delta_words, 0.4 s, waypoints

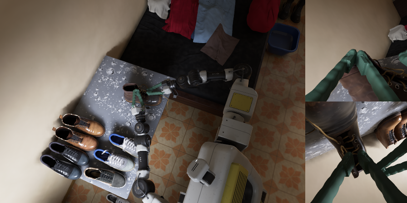R -77 1408 646, -91 41 -8, -6 -31 -95, 8. L -159 1350 625, -17 -10 98, 69 70 19, 0. Camera 1540, -3 93 38, 100 4 0

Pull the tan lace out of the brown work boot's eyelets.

R left 3 down 5 tipaway 16 ccw 3 tipleft 2 open 1 L left 1 down 9 away 2 tipnear 1 open 1
